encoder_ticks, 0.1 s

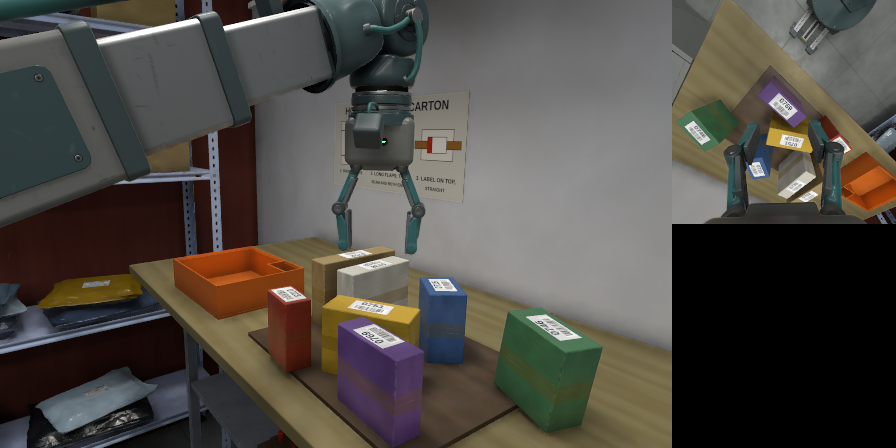R joints -1 109 67 78 0 -109 -41, 621 12 1089, 0 0 -100, -67 74 0, 61. Torso joints 629. Base. Camera 283 -345 1203, 60 77 -19, 79 -61 1
2034,3289,67,78,2047,806,1581,61,629,0,0,2048

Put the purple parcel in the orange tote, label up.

2031,3273,66,77,2047,823,1453,61,629,0,0,2048
